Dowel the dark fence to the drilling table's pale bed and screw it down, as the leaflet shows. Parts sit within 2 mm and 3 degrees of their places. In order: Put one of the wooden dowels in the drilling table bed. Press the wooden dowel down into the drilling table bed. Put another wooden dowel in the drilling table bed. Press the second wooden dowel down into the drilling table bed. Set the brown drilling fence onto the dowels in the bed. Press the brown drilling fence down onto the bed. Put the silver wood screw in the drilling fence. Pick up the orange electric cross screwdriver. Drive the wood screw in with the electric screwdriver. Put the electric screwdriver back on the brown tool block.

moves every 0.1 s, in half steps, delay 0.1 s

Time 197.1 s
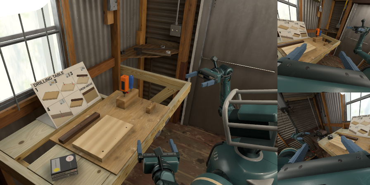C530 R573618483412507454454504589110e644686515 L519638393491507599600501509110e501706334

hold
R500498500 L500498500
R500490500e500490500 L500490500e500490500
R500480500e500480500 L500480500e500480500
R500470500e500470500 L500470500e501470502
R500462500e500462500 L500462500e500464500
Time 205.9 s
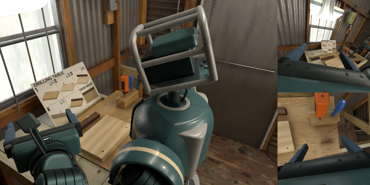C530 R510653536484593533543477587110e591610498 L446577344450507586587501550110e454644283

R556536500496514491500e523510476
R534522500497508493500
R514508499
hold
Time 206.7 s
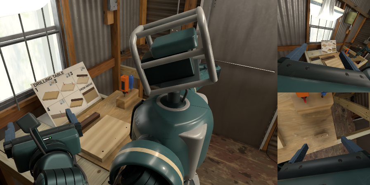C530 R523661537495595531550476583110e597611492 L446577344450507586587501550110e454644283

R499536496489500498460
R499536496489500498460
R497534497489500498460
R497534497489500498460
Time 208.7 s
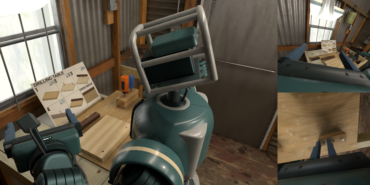C530 R522693534499600500549500587022e585611503 L446577344450507586587501550110e454644283

hold
hold
R500500500500500500479
hold
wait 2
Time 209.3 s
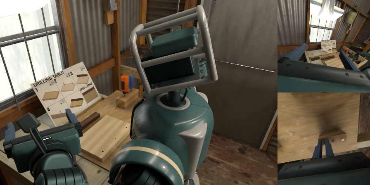C530 R522694534499600500549500587008e585611502 L446577344450507586587501550110e454644283

hold
hold
R500496500
R500488500
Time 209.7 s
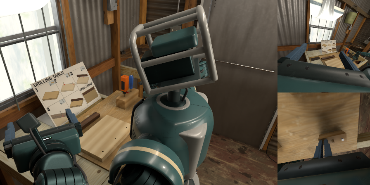C530 R522693534499600500549500587006e585611502 L446577344450507586587501550110e454644283

R500480500
R500472500
R495468491503500501500e512506491
R487466477510500503500
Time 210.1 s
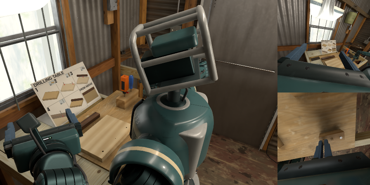C530 R522689534499600500549500587006e586611502 L446577344450507586587501550110e454644283

R473468457517500504500
R458472437524500508500
R446480420523498508500e498500501
R438486412514500508500e481502516
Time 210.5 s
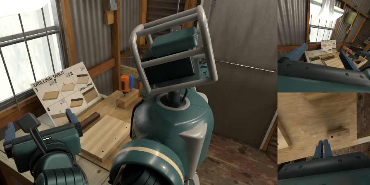C530 R516683526496599511549492587006e589611499 L446577344450507586587501550110e454644283

R436494411500500506500e457508527
R436500411493500503500
R435504409487500501500
R435508405483500496500
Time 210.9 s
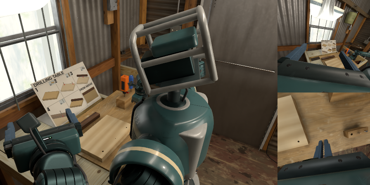C530 R502681505492599515549491586006e581612505 L446577344450507586587501550110e454644283

R437514411482500492500
R442522417482500488500
R456530436486500491500
R474536461492500495500
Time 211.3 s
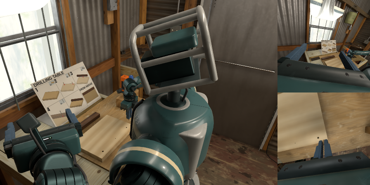C530 R489685488498600503549498587006e560611514 L446577344450507586587501550110e454644283

R490530485
hold
hold
hold
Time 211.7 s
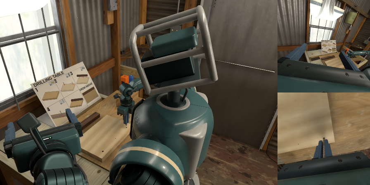C530 R487690484500600500549500587006e552612515 L446577344450507586587501550110e454644283

R500500500
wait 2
R501508502499500498500
R501516502497500499500
R501518502
R500516500
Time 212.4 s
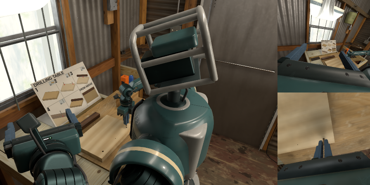C530 R487691484500600500549500587006e552613515 L446577344450507586587501550110e454644283

R500518500
R500520500
R500514500
hold
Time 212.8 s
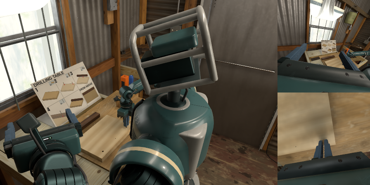C530 R487695484500600499549501587006e551613515 L446577344450507586587501550110e454644283

hold
R502506499500498500510
R502506499500498500508
hold
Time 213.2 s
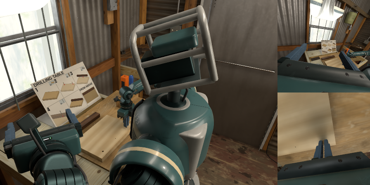C530 R487695484500600499549501587006e551613515 L446577344450507586587501550110e454644283

R498500501
R500494500
R500480500
R500466500
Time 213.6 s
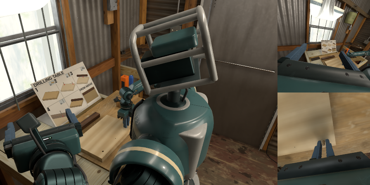C530 R487695484500600499549501587014e551613515 L446577344450507586587501550110e454644283

R500472500
hold
hold
R500500500500500500486
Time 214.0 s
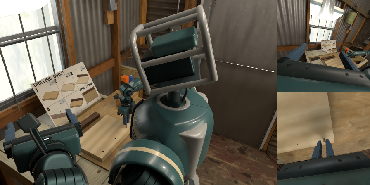C530 R487691484500600499549501587014e552613515 L446577344450507586587501550110e454644283

hold
hold
hold
R500502500
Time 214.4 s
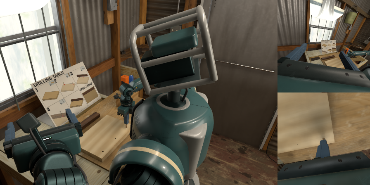C530 R487691484500600499549501587000e552613515 L446577344450507586587501550110e454644283

R499512498
R501524497
R500528500
R501532502
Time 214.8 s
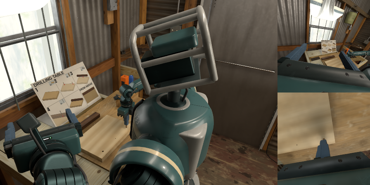C530 R487692484500600500549501587000e552613515 L446577344450507586587501550110e454644283

R501538502
R501538502
R500536500
hold
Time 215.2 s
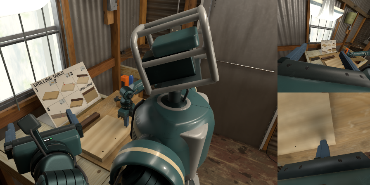C530 R487694484499600500549500587000e551613515 L446577343450507586587501550110e454644283

hold
hold
R497504503500500500510
R497504503500500500505 L494500507
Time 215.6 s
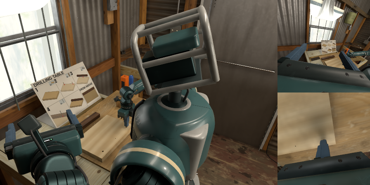C530 R487694484499600500549500587000e551613515 L446577343450506586587501550110e454645283

hold
R500504500
hold
hold
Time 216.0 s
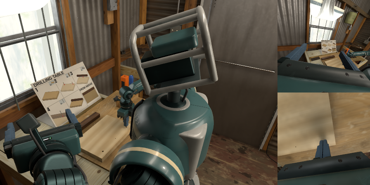C530 R487694484499600501549500587000e551614515 L446577344450507586587501550110e454644283

hold
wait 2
R506484510501500502500
R512466525504500505507
R527456552510500509500
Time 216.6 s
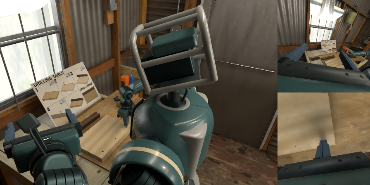C530 R487694485499600501548500587000e552613515 L445577344450507586587501550110e454644283

R543460571516500513507 L502500499
R555466586520500512500
R560472588521500509508
R563480589517500504500e591492458
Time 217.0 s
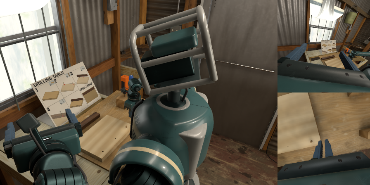C530 R495685499491599511549495587010e570610510 L446577344450507586587501550110e454644283

R565482591513502499504e573496457
R564486589509502496500e560494462
R566490588506500493500e547492467
R566494586492500490500e528496478
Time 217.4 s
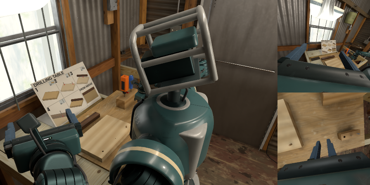C530 R508681517491597520549487586022e586609501 L446577344450507586587501550110e454644283

R562498583480500488500e510500492
R556508579472500489500e491502505
R546518570473500491500e478502515
R531526546481500495500
